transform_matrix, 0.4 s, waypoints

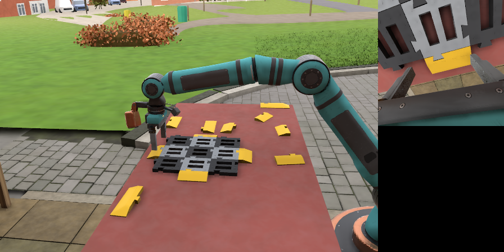R 957 95 849, 0 -1 -100, -5 100 -1, 110. Base. Camera 467 1278 1407, 27 -89 -37, -96 -28 -4
matrix: -0.999 -0.055 -0.001 0.957 -0.055 0.998 -0.006 0.095 0.002 -0.006 -1.000 0.849; gripper: 0.110
base: 0.000 0.000 0.000

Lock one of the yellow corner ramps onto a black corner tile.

matrix: -0.913 0.409 -0.005 0.974 0.409 0.913 -0.004 -0.019 0.003 -0.005 -1.000 0.868; gripper: 0.054
